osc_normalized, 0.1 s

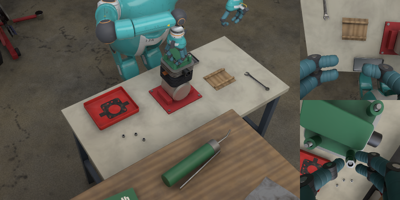R 434 -96 299, -1 0 -100, 90 44 -1, 16, tips 0 -17 146, 12 16 147, -12 16 147. L 423 248 351, 1 0 -100, -1 -100 0, 32, tips 0 25 129, 12 -24 130, -12 -24 130. Base. Camera 1367 -857 1374, -55 37 -75, 56 83 -1

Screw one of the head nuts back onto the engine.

[0.001, -0.003, -0.003, 0.012, 0.008, 0.327, 0.74, 0.000, 0.000, 0.000, 0.000, 0.000, 0.000, 0.000, 0.000, 0.000, 0.000, 0.000, 0.000, 0.000, 0.000, 0.000, 0.50, 0.000, 0.000, 0.000, 0.000, 0.000, 0.000, 0.000, 0.000, 0.000, 0.000, 0.000, 0.000]
